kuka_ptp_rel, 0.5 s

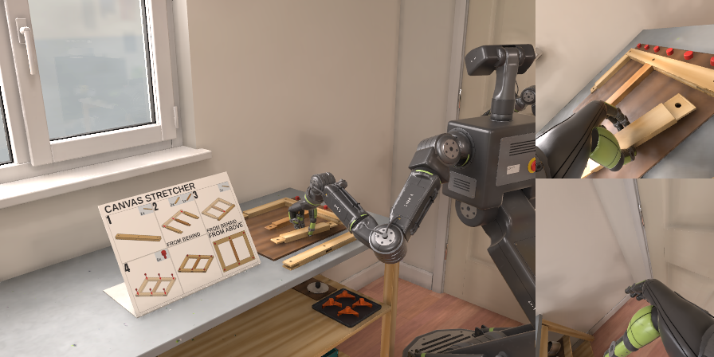R joints 10 61 32 124 78 -89 81, 418 -353 289, 35 71 -61, 80 -57 -21, 96, tips 15 -12 123, 21 106 124, 4 106 125, -13 107 122, -28 104 102. L joints -23 43 39 117 51 -76 3, 345 491 28, 0 0 -100, -99 -16 0, 30, tips 15 -23 124, 24 -68 126, 6 -69 125, -10 -40 61, -21 -40 55. Torso joints 295. Base. Camera -1043 1278 712, 86 -41 -30, -43 -90 -2

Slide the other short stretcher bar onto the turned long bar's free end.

R: PTP_REL {A1 0.03, A2 0.03, A3 -0.08, A4 0.00, A5 -0.01, A6 0.03, A7 0.03}
L: PTP_REL {A1 -3.26, A2 -5.01, A3 0.90, A4 7.91, A5 -7.44, A6 -3.05, A7 8.53}
L: GRIP(15.2)
L: SET_ring({ring_x 0.1, ring_y -0.5, ring_z -2.4})
L: SET_little({little_x -0.6, little_y 0.0, little_z -2.1})
